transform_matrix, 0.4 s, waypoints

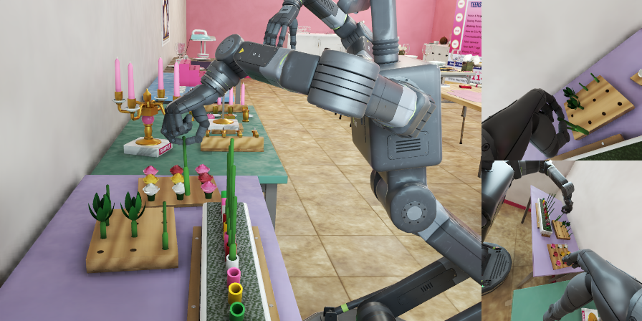R 290 -329 397, 0 0 -100, 50 86 0, 96, tips 15 -12 123, 21 106 124, 4 106 125, -13 107 122, -28 104 102. L 533 275 226, 2 14 -99, -97 -24 -6, 0, tips 18 -35 106, 19 -52 108, 7 -44 64, -10 -42 57, -22 -41 52. Base. Camera 385 1259 501, 2 -96 -29, -100 -3 3
right matrix: -0.864 0.504 0.000 0.290 0.504 0.864 -0.001 -0.329 0.000 -0.001 -1.000 0.397; gripper: 0.096; thumb: 0.015 -0.012 0.123; index: 0.021 0.106 0.124; middle: 0.004 0.106 0.125; ring: -0.013 0.107 0.122; little: -0.028 0.104 0.102
left matrix: 0.244 -0.970 0.022 0.533 -0.960 -0.238 0.144 0.275 -0.135 -0.056 -0.989 0.226; gripper: 0.000; thumb: 0.018 -0.035 0.106; index: 0.019 -0.052 0.108; middle: 0.007 -0.044 0.064; ring: -0.010 -0.042 0.057; little: -0.022 -0.041 0.052
base: 0.000 0.000 0.000

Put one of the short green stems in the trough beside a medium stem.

right matrix: -0.864 0.504 0.000 0.291 0.504 0.864 -0.001 -0.329 -0.001 -0.001 -1.000 0.397
left matrix: -0.234 -0.972 0.023 0.490 -0.946 0.233 0.224 0.242 -0.223 0.031 -0.974 0.256; thumb: 0.019 -0.038 0.105; index: 0.020 -0.049 0.106; middle: 0.007 -0.045 0.064; ring: -0.010 -0.043 0.057; little: -0.021 -0.040 0.052
